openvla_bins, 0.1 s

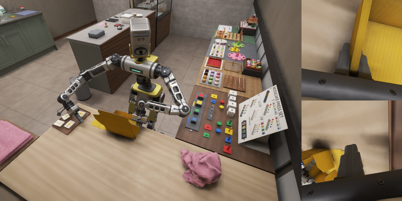R -508 154 1106, 56 81 17, -65 31 69, 0. L -90 216 1090, -15 95 29, -95 -22 23, 9. Base. Camera 1780, 0 -72 -69

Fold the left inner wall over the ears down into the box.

128 128 128 128 128 128 0 128 126 124 128 128 128 0 128 128 128
